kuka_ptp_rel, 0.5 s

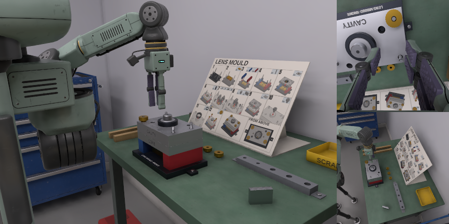R joints -83 109 52 121 53 109 142, 525 85 1016, 1 0 -100, 24 97 1, 40. Torso joints 568. Base. Camera 76 -605 1188, 56 79 -24, 81 -58 -4

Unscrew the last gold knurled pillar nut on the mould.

PTP_REL {A1 -5.43, A2 -5.76, A3 -2.61, A4 8.32, A5 -0.39, A6 0.69, A7 20.63}
